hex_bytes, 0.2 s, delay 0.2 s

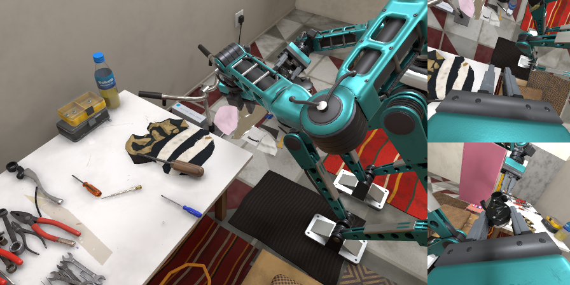R 214 604 881, -50 0 -86, -73 -53 43, 48. L 84 589 706, 24 91 35, 88 -5 -48, 21. Camera 771, -1 72 69, 100 1 0

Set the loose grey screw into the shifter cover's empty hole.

7F67E681E7747628E997465175F80596475451EC6C
